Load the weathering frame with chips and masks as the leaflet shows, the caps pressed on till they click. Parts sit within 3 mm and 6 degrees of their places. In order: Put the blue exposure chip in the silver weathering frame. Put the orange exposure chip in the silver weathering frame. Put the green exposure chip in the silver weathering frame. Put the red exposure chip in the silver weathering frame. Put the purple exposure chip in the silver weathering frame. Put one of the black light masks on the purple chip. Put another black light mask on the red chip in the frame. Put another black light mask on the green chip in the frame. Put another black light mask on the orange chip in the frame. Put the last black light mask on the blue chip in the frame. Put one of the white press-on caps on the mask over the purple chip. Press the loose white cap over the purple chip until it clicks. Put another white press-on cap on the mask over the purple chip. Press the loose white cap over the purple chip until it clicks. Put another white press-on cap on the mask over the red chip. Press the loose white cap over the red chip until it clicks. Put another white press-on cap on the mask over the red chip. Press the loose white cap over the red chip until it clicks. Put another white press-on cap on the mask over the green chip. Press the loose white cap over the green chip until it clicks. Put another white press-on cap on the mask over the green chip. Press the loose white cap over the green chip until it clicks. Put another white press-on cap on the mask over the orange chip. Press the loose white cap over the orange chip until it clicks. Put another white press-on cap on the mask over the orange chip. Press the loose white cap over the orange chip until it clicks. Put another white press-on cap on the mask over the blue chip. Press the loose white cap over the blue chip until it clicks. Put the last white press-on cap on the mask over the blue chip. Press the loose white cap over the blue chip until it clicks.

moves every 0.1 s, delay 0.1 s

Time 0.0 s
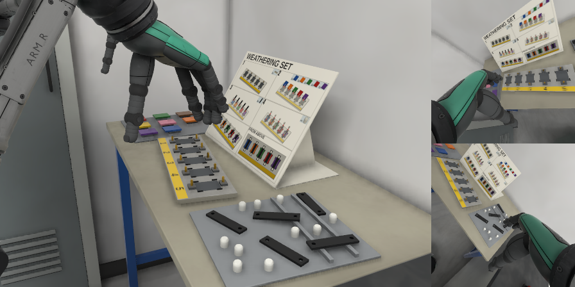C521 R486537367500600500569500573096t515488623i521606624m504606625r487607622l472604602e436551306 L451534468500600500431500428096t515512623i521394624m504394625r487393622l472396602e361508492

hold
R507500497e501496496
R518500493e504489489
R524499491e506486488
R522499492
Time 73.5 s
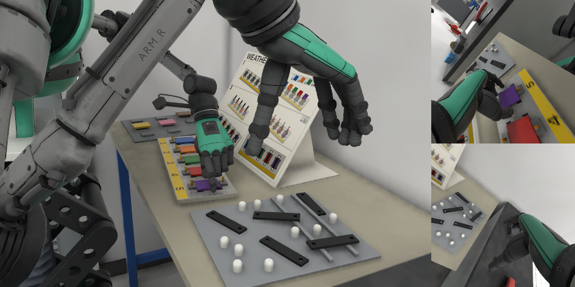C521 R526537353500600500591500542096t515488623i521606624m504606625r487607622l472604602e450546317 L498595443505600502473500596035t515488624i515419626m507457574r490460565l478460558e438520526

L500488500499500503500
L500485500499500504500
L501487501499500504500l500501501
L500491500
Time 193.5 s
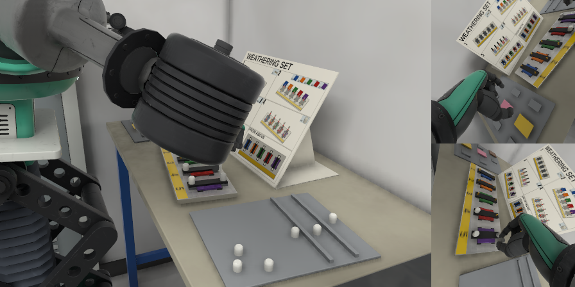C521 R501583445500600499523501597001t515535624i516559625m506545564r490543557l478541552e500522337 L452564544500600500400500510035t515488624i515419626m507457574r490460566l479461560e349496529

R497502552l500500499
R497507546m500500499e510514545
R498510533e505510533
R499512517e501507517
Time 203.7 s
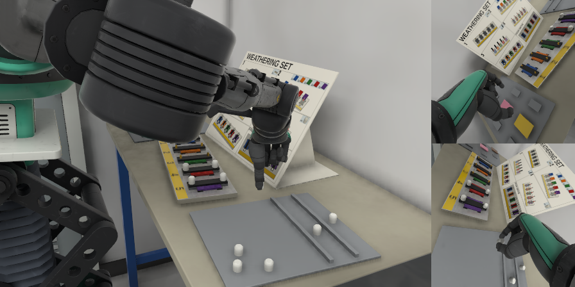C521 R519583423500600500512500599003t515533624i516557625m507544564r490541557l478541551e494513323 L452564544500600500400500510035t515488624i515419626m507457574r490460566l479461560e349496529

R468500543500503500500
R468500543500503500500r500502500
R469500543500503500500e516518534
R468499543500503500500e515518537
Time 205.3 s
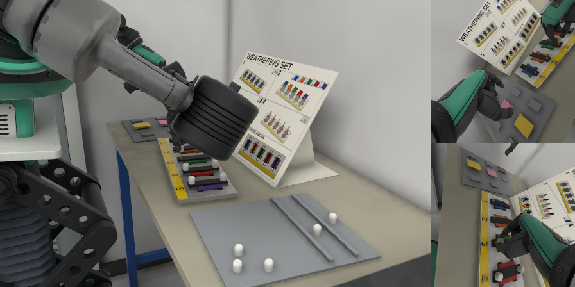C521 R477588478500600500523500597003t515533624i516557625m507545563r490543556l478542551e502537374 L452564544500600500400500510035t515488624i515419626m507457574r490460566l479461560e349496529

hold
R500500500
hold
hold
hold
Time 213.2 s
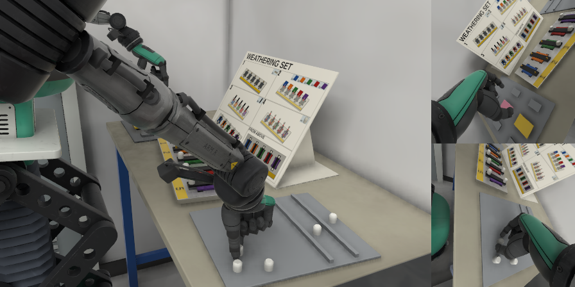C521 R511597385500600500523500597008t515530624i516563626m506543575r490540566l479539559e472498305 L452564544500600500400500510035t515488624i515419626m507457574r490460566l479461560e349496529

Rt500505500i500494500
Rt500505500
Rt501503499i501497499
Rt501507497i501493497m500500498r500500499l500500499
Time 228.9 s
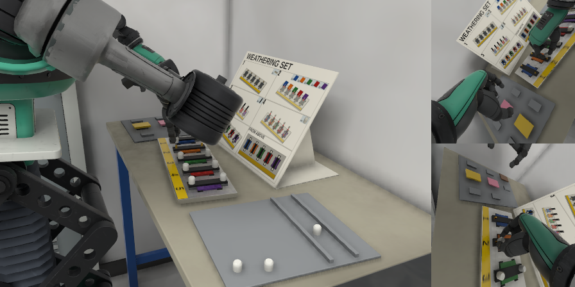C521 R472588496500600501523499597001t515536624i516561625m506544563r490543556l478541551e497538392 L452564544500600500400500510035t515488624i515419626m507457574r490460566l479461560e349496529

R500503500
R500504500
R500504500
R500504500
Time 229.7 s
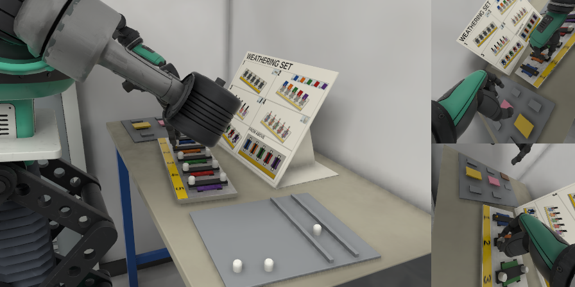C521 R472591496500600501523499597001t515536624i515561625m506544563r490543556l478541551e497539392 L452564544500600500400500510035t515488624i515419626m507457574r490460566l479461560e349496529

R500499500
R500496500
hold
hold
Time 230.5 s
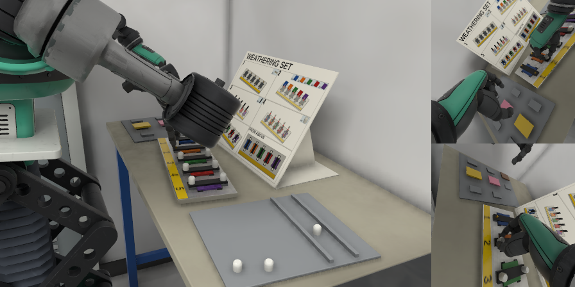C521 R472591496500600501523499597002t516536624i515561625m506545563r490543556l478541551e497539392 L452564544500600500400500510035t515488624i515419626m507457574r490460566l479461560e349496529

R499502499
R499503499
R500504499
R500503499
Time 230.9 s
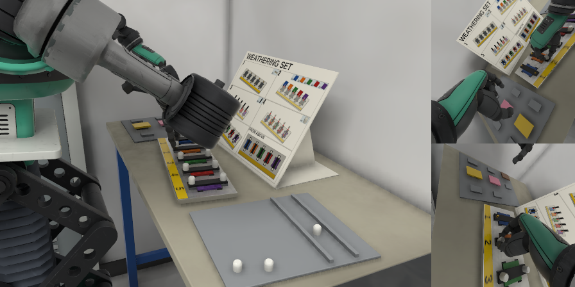C521 R471592496500600501523499597001t516537624i515561625m506545563r490543556l478541551e496540392 L452564544500600500400500510035t515488624i515419626m507457574r490460566l479461560e349496529

hold
hold
Rt501509498
R500501500499500500500t500504499i501495499
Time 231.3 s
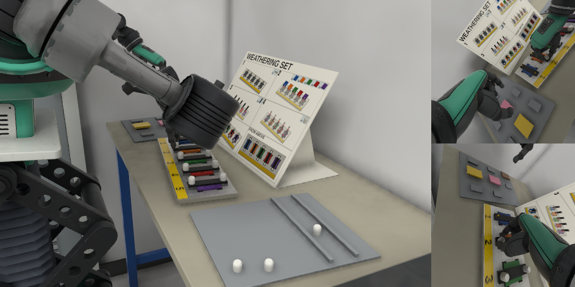C521 R471592496500600501523499597001t516537624i515561625m506545563r490543556l478541551e496540392 L452564544500600500400500510035t515488624i515419626m507457574r490460566l479461560e349496529

Rt500500499i500501500
Rt500499500
R500500500t500499500i499502500
R500499500t500498500i499502500
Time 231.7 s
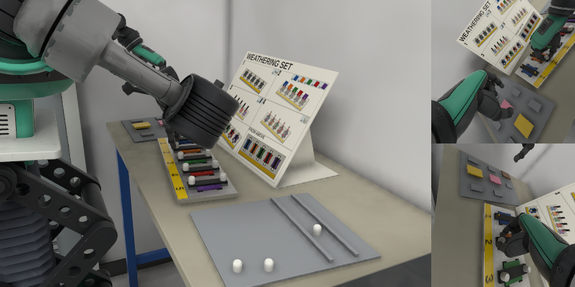C521 R471592496500600500523500597004t515535624i515563625m506545563r490543556l478541551e496540392 L452564544500600500400500510035t515488624i515419626m507457574r490460566l479461560e349496529

R500497500i500502500
R500491499t500497500i500501500m500499502r500499501l500499501
R500486498t500497500i500499500m500501504r500499502
R501488494t500497500i500499500m500500505r500498506l500499504
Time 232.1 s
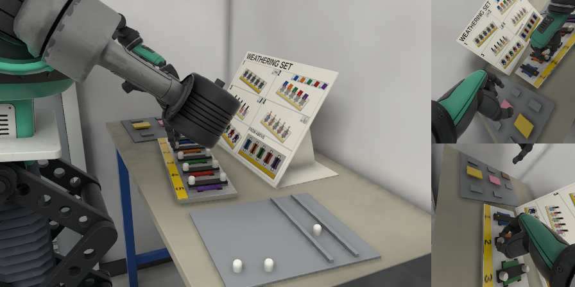C521 R471590496500600500523500597008t515532624i515564625m506545565r490542557l478541551e497539392 L452564544500600500400500510035t515488624i515419626m507457574r490460566l479461560e349496529

R501493490m500497505r500499504
R501498490m500498506r501498504l501499506
R500501494m500501504r500498503l501499504
R500506497m500501504r500499503l501499504
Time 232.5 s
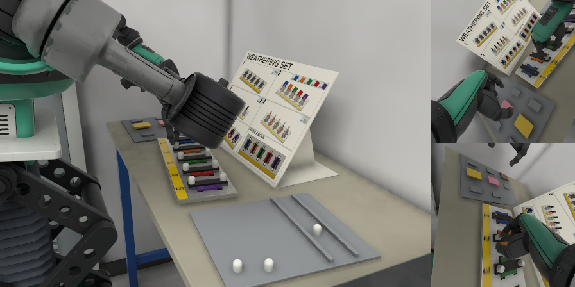C521 R472588492500600500523500597008t515530624i515564625m507543571r490539563l478539557e498539389 L452564543500600500400500510035t515488624i515419626m507457574r490460566l479461560e349496529

R500509498
Rr500501502
R501507498i500501500
hold
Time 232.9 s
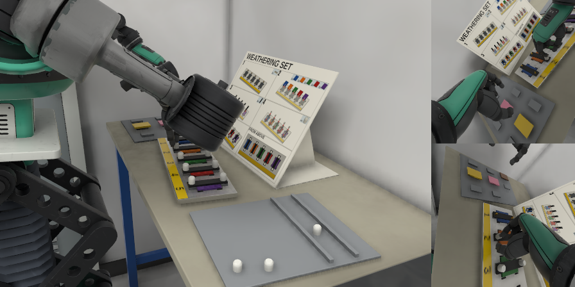C521 R472589493500600501523499597008t515530624i515563625m507544574r490540565l479539559e498539388 L452564543500600500400500510035t515488624i515419626m507457574r490460566l479461560e349496529

hold
Rr500500501
R502500496t500492500i499509501
R505489493t500490500i499513501
R513482484i499513500
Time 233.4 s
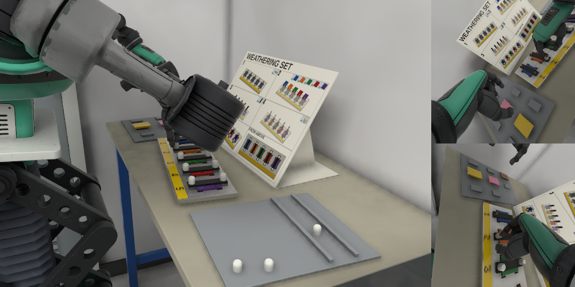C521 R473588491500600500523500597018t515524624i515571626m507544574r490540566l479539560e499539387 L452564544500600500400500510035t515488624i515419626m507457574r490460566l479461560e349496529

R523484472i500504500e515486470
R531492461i500498500
R535496457
R535499457
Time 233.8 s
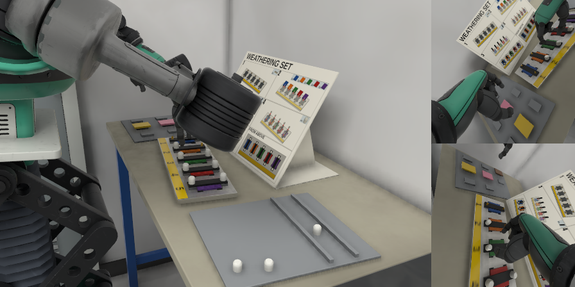C521 R484583478500600500523500597023t515521624i515574626m507544574r490540566l479539560e504534372 L452564543500600500400500510035t515488624i515419626m507457574r490460566l479461560e349496529

R535500457i500499500
R535500458
R535500457e499481455
R535500457
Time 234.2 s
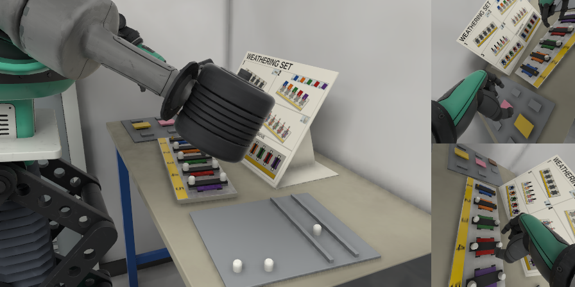C521 R496583463500600500523500597023t515520624i515573626m507544574r490540566l479539560e504530357 L452564544500600500400500510035t515488624i515419626m507457574r490460566l479461560e349496529

R535500457
R535499458
R535500458
R535500457
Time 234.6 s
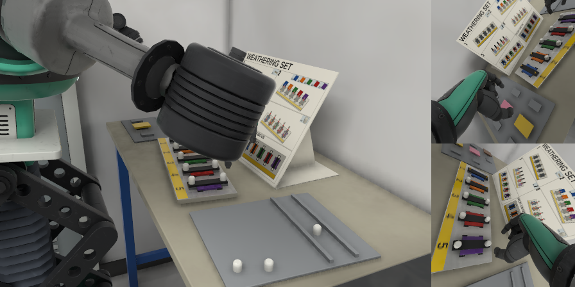C521 R511583446500600500523500597023t515520624i515573626m507544574r490540566l479539560e502522340 L452564544500600500400500510035t515488624i515419626m507457574r490460566l479461560e349496529

R535500457
R535499457
R534499458
R535500457
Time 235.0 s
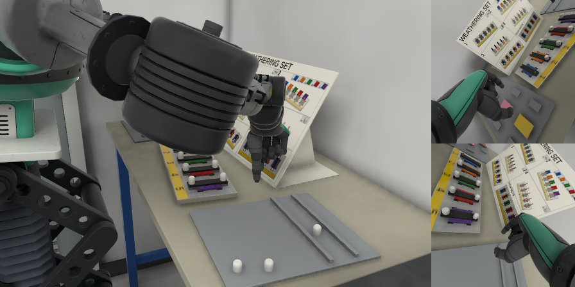C521 R527583426500600500523500597023t515520624i515573626m507544574r490540566l479539560e495515326 L452564544500600500400500510035t515488624i515419626m507457574r490460566l479461560e349496529

R535500457e490487485
R534501457
R534500458500501500500
R530507462
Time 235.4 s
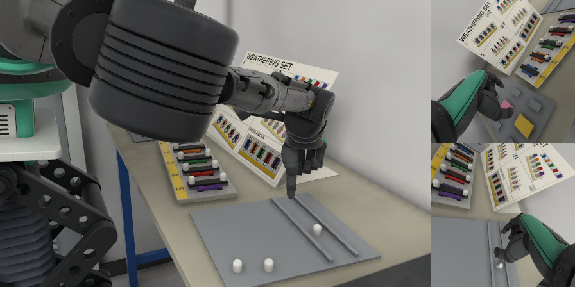C521 R539583412500600500523500597023t515520624i515573626m507544574r490540566l479539560e492511321 L452564544500600500400500510035t515488624i515419626m507457574r490460566l479461560e349496529

R524516471
R515521482
R507518492
R502511498
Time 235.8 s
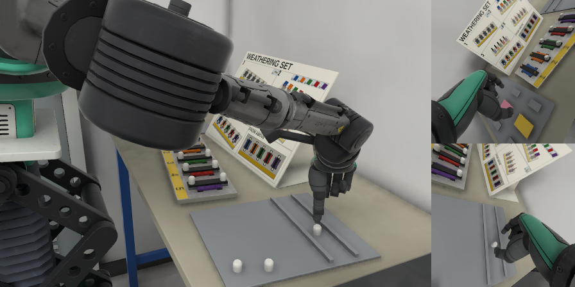C521 R548590401499600500524500597023t515520624i515573626m507544574r490540566l479539560e491512320 L452564543500600500400500510035t515488624i515419626m507457574r490460566l479461560e349496529

R500506500
R499503500
hold
hold
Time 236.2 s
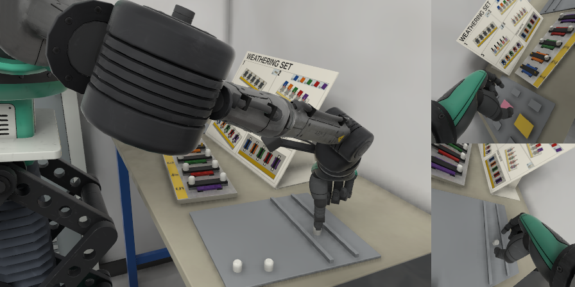C521 R548592401500600500524500597023t515520624i515573626m507544574r490540566l479539560e491513321 L452564544500600500400500510035t515488624i515419626m507457574r490460566l479461560e349496529

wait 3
R500505501t500504501i500494500
R500511501
R499514501t500504500i500494500
R500511500t500506500i500494500
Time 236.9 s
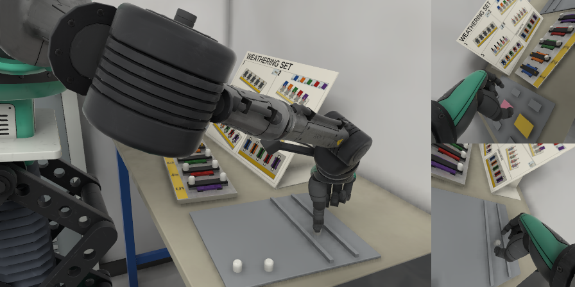C521 R548594401500600500524500597018t515523625i515569626m507544574r490540566l479539560e492514321 L452564544500600500400500510035t515488624i515419626m507457574r490460566l479461560e349496529

R500506500i501494500
Rt500505500i501494500
Rt500505500i501494500
Rt499505500i500494500
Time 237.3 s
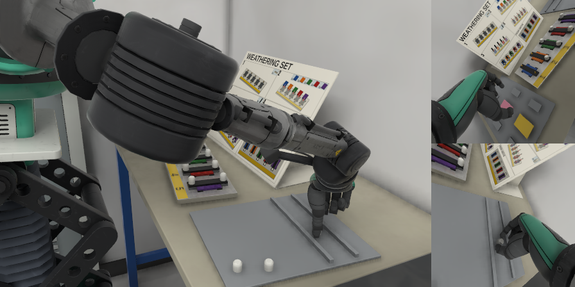C521 R548597401500600500524500597009t515529625i516562626m507544574r490540566l479539560e492515322 L452564544500600500400500510035t515488624i515419626m507457574r490460566l479461560e349496529

Rt500505500
Rt500502499i500497499
Rt501506498i501493498m500500499r500500499l500500499
Rt501511497i502489496m500500497r500500497l501500497
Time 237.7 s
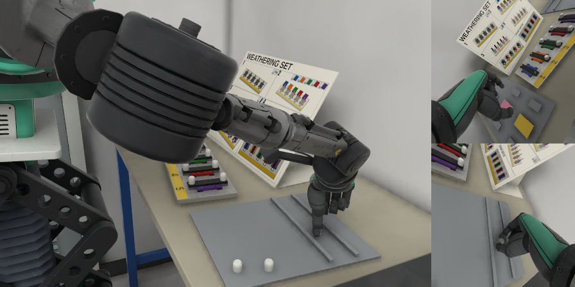C521 R548597401500600500524500597004t515532625i516558626m507544574r490540566l479539559e492515322 L452564544500600500400500510035t515488624i515419626m507457574r490460566l479461560e349496529

Rt501512496i502488495
Rt501513496i502488495m500500497r500500497l501501497
Ri502488496m500500497r500500497l501500497
R500492500m500500497r500500497l500500498
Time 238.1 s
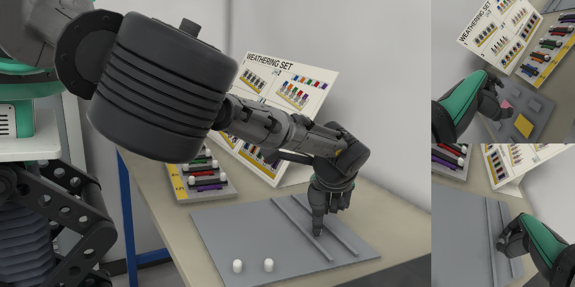C521 R548597401500600500524500597003t515533624i516557625m507544570r490540562l479539556e492515322 L452564544500600500400500510035t515488624i515419626m507457574r490460566l479461560e349496529

R499479500m500500497r500500497l500500498
R496468507
R490464518m500500497r500501497l500501498
R482472532
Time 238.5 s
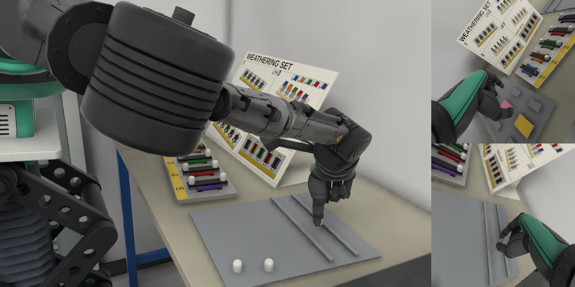C521 R547588403500600500524500597003t515533624i516557626m507544567r490540559l479539554e491512320 L452564543500600500400500510035t515488624i515419626m507457574r490460566l479461560e349496529

R477485541m500500497l500501498e510498510
R474496547
R473500549m500501498r500501499l500501499
R473500549t501511497i501490496
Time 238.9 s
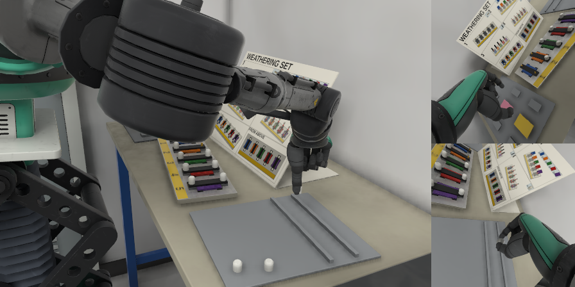C521 R538583419500600500524500597003t515533624i516557626m507544564r490540557l478541551e496513326 L452564544500600500400500510035t515488624i515419626m507457574r490460566l479461560e349496529

R473500549t501507498i501493498r499502499
R473499549t501506499i501494499m500500501r499501501l500500501
R472500548m500499502l501500502
R472500548i501493498m500499503r500500502e515511534
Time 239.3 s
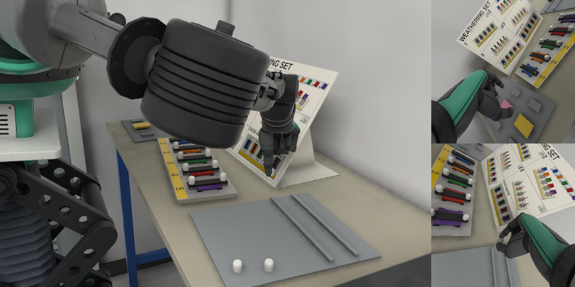C521 R528583437500600500524500597004t515533624i516558626m507545563r490542557l478541551e500517334 L452564543500600500400500510035t515488624i515419626m507457574r490460566l479461560e349496529

R473500548
R473499549
R473499548500499500500
R473499548r500500501l500499501
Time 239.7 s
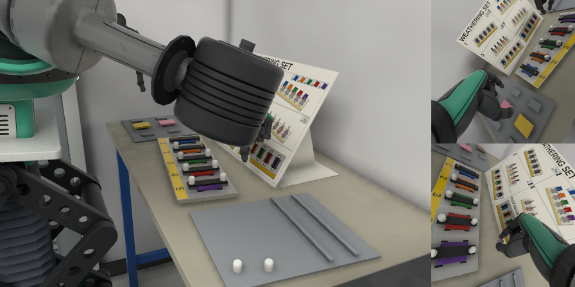C521 R515583459500600500524501597004t515532625i516557626m507544566r490542559l479541553e507524353 L452564544500600500400500510035t515488624i515419626m507457574r490460566l479461560e349496529

R473500548t500508498
R472500549t501509497i502492497r500500499l500500499
R472500548t501510497i502490496m500500499e499507548
R473500548t501511497i502489496m500501498r500501498l500501498e496505549
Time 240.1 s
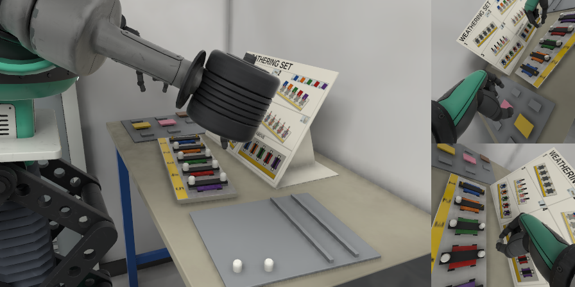C521 R504583478499600499523501597003t515533624i516558626m507544566r490542559l478541553e507528373 L452564544500600500400500510035t515488624i515419626m507457574r490460566l479461560e349496529

R473499548t501512497i501488496r500501498e493504549
R474502544m500500498
R478506538l500500499
R485511527t501512496m500500499
